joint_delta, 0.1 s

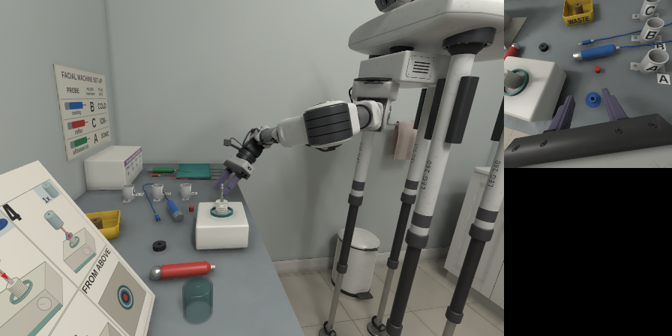R joints -45 89 108 131 143 92 -111, 710 -64 76, 63 23 -74, 35 -94 0, 50. Torso joints 665. Base. Camera 791 715 367, -22 -94 -26, -98 21 5

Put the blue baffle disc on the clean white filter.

R508488519490517494491500 B500500500
